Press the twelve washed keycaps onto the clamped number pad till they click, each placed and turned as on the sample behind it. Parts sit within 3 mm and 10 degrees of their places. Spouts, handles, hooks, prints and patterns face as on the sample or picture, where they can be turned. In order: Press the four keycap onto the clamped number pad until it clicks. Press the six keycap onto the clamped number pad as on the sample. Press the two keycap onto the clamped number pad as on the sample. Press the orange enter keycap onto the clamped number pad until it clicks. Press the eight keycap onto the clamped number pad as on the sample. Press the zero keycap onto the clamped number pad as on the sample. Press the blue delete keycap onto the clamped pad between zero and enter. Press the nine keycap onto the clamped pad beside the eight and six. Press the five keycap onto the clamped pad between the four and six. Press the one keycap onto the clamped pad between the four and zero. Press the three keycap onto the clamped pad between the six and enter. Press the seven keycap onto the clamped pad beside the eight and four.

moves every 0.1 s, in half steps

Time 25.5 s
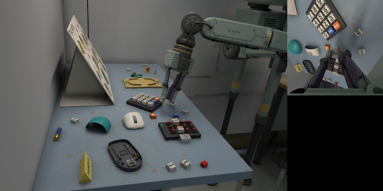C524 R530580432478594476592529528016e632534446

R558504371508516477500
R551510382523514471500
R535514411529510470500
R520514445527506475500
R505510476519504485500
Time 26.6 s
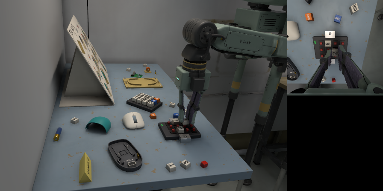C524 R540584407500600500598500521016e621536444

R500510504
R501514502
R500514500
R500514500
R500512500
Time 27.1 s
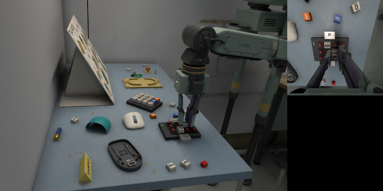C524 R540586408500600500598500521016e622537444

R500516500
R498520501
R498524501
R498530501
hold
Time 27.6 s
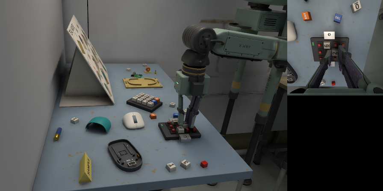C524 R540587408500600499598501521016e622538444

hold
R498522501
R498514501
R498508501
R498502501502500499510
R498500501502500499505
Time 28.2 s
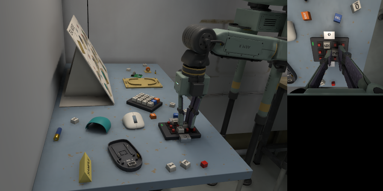C524 R540587408500600500598500521016e622538444

hold
hold
hold
hold
R499492503497500502500
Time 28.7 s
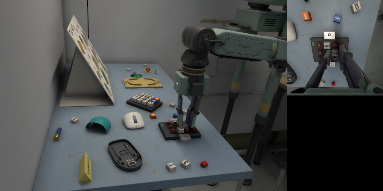C524 R540587408500600500598500521021e621538444

R497482504492500507509
R491472512480498514500
R475468525472496520500
R447474548477492520500
R424490566490490515500
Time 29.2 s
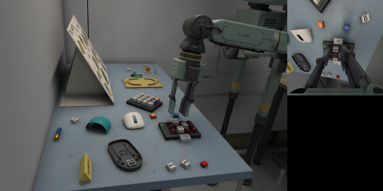C524 R532581416487598482596517524030e628534445

R413508570502488508500
R421522560512488498500
R444534539522492485500
R469540518528496477500
R487532505522498483500
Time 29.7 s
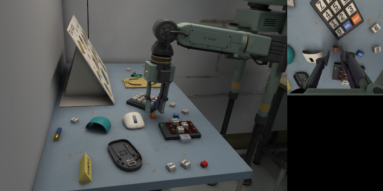C524 R516588427498600498594503533030e608536445

R497518502511500491500
R500506500
hold
hold
hold
R502506499
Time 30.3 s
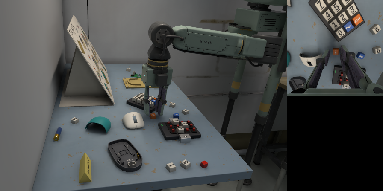C524 R516589427500600500594500533030e604537445

R502512499
R502512499
R500506500500502500478
R501502502
hold
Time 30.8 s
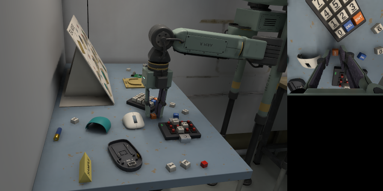C524 R517591427500600500595500532023e605538445

R500500500
hold
hold
R500498500
R500486500
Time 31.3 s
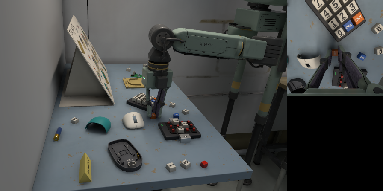C524 R517591427500600500595500532016e605538445

R502470499498500501500
R506456499491500508500
R517450497483500514500
R544460484479504519500
R573480470478508515500
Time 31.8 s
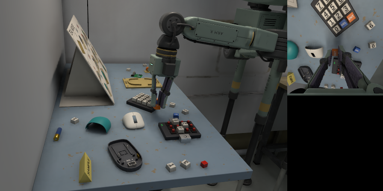C524 R521581425490599489594513530016e616533445

R598496458487512505500
R602506454501514493500
R580514459516510484500
R551516472527506478500
R523514485522504483500
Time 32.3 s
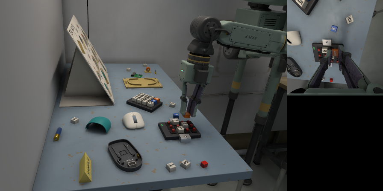C524 R543582415495600494597506521016e631534445

R506506494513502490500
R500502500506500494500
hold
hold
hold
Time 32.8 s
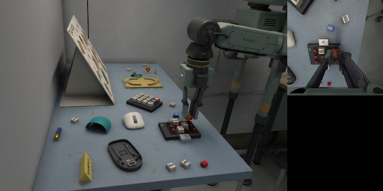C524 R544583414500600500598500521016e628535445

R502506499
R502512499
R503516501
R503514501
R500512500
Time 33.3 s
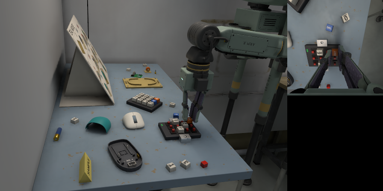C524 R544586414500600500598500521016e628536445

R499512498
R500516500
R500518500
R500524500
R500530500
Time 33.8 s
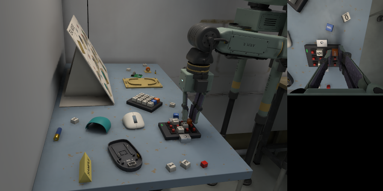C524 R544587414499600500598501521016e629537444

hold
R500532500
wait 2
R500524500
R500516500
R500508500
R500502500500500500510
R500500500500500500505
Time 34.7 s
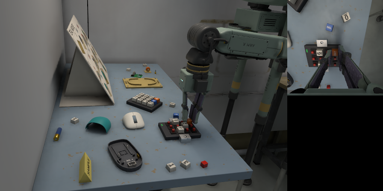C524 R544587414500600500598500521017e629537445

hold
hold
hold
hold
R500490500498500501500
R500480504495498503509
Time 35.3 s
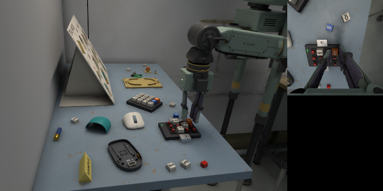C524 R544586414499600499598501521021e629536445

R497472520485494511500
R494470542476488518500e555484512
R490476579472476527500e566488516
R480486612475464533500e557488516
R473496635489458529500
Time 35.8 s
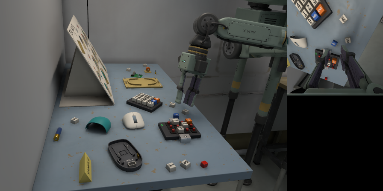C524 R541580434481595476588527538030e642532448

R469500641505456525500
R468502647516456521500
R469500648522456519500
R468500647525454516500
R468502642527456515500
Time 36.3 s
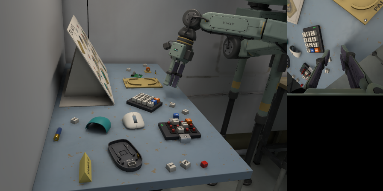C524 R533580473473594480559532574030e634527448

R468502642527456512500
R468500647527456512500e407480502
R467500645529456511500e392508499
R467500645531454510500e382508507
R468500642531456506500e380496519
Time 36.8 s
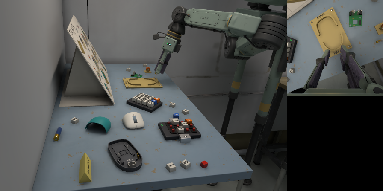C524 R525580512469595492520514597030e608524448

R466500648531456506500e367506529
R467500645530456504500e369506540
R467500645531456501500e372500554
R468500642529454495500e368514567
R467504640525456488500e370514583
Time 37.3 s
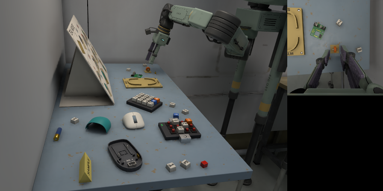C524 R517580551471595505478489597030e572524462

R467514629516460475500e378504601
R471522608505464465500
R478534575498476464500
R486540540494488469500
R493530513494494481500
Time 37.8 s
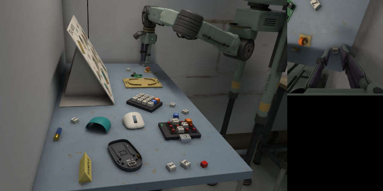C524 R511588572498600500454499589030e547527487

R497516502498498492500
R499506498
hold
R500500500500500500500
hold
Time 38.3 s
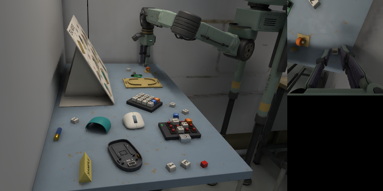C524 R511589572500600500454500589030e545528489

hold
R499506498
R499512498
R499512498500498500500
R500506500500498500478
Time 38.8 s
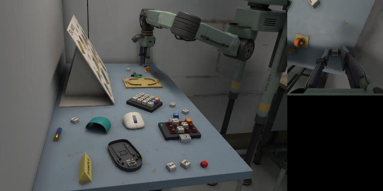C524 R511591572500600500453500588030e545529488

hold
hold
hold
hold
hold
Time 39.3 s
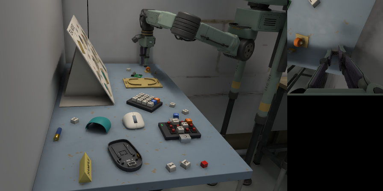C524 R511591572500600500453500588016e545529489

R500498500
R500486500
R500470500501500502500
R502456495502500508500
R504452486504498516500
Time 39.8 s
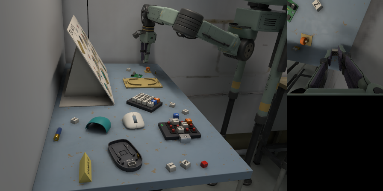C524 R511584571496600501453497588016e547526488

R509460458509492527500
R513478426511484535500
R519492391510476534500e606502390
R521498371506470527500e617512395
R520502360502468515500
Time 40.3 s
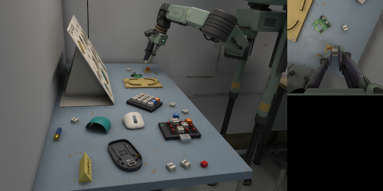C524 R515580546468595505440476577016e570523464

R518502357497468504500
R516500358496468497500
R516500358496466497500
R515500356496466500500
R515500359496468500500
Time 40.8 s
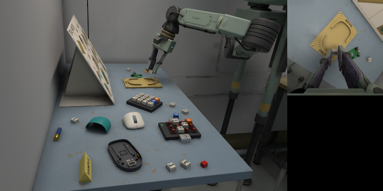C524 R519580508468594493420477556016e600527449

R516502358496468497500
R517502359497466499500
R517500359496466500500e573516491
R516500358496468500500
R515500359498468501500
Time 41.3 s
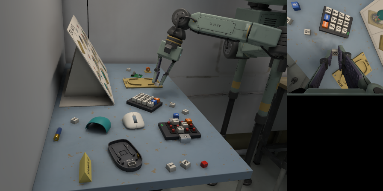C524 R523580469472594482407478530016e622531445

R515500359498468501500
R515500359497468504500
R516500358499468503500
R515500359501468502500
R513502360505468497500
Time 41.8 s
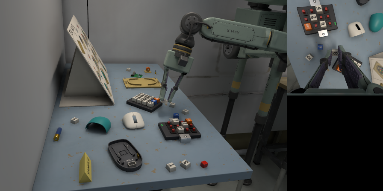C524 R527580431477594475403476501016e631534445

R510504368516472488500
R508508376528474480500
R503512407532480475500
R499514441530488476500
R496510472521494484500
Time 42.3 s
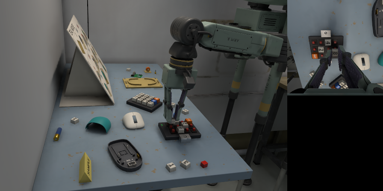C524 R529583406498600498402498479016e613536444

R496506493509498492500
hold
R497500502
hold
hold
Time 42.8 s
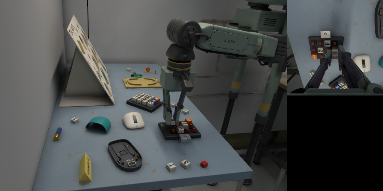C524 R529583405500600500402500479016e609536445

R500506500
R502510499
R502514499
R500514500
R500514500
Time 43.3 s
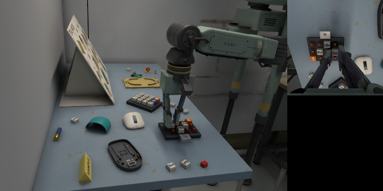C524 R529586405500600499402500479016e610537444

R500512500
R500514500
R500518500502502499500
R500524500
R500530500
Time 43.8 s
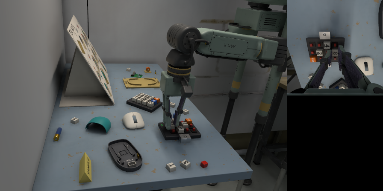C524 R529587405500600500402500480016e610538444

hold
hold
R500522500
R500514500
R500508500
R500500500500500500510
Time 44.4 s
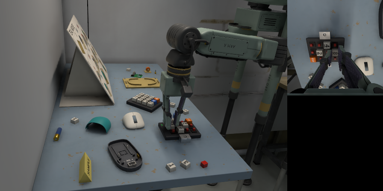C524 R529587405500600500402500480016e609538444

R500500500500500500505
hold
hold
hold
hold
R500490500498500501500
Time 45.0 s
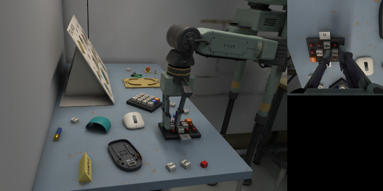C524 R529587405500600500402500480021e610538444

R502480503493502504509
R508472514480510514500
R517470530468524520500e599488501
R530476557465548515500e614492507
R542486582466570505500e608496513
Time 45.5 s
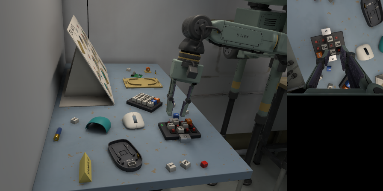C524 R534580414485597479401487508030e627535445

R548496597475584491500
R549504599486588480500
R542514591501584474500
R536526576515572469500
R521536546526548469500
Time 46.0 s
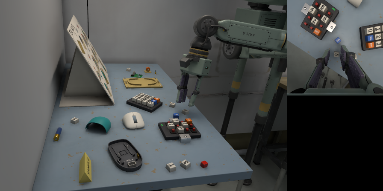C524 R545583436487598483427502569030e642534448

R507540521531526473500
R502532508524510482500
R499518503513502490500
hold
R500504500
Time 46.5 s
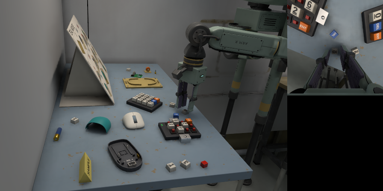C524 R546589438500600500436500577030e635537445

hold
hold
R501506497500502500500
R501512497500504500500
R499510498
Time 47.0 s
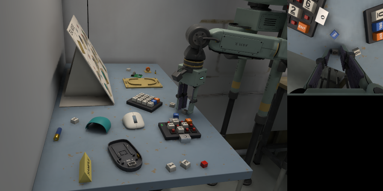C524 R546591438500600500437500578030e636538445

R500506500500500500478
hold
hold
hold
hold
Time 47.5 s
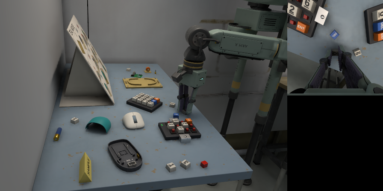C524 R546591438500600500437500578017e636539445

hold
R500496500
R500484500
R500470500498502501500
R500458500493504504500
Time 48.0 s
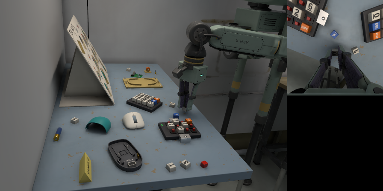C524 R546587438499600499438500578016e636537445

R503452496486508508500
R505462488474526515500
R503478477464546518500
R503492464462568510500
R501500453462582498500
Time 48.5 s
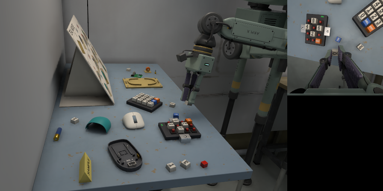C524 R547580432483596476473519594016e646535448

R502502446469588485500
R504500445473590476500
R501500444477590472500
R501500444479588471500
R500500443484590468500
